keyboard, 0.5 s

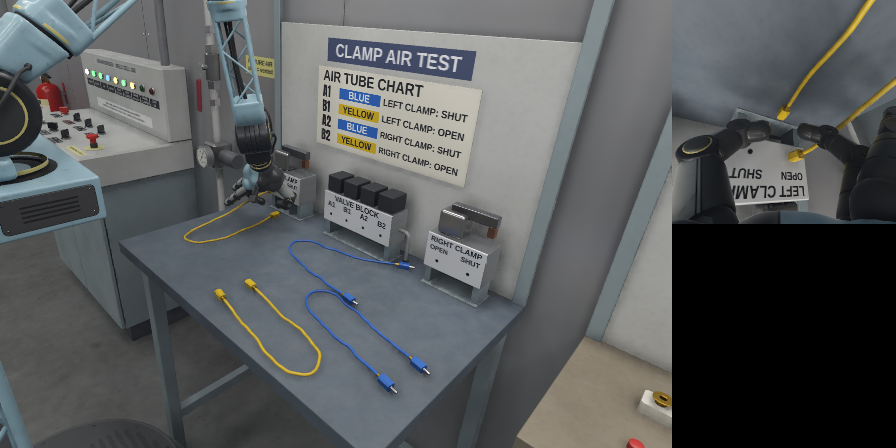R -172 517 1200, 7 87 48, -97 -5 23, 32, tips 0 -28 158, 30 125 157, 0 26 160, -30 125 157. Camera 577, 2 43 90, 100 -5 0

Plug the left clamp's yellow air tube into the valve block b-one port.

> d1 f2
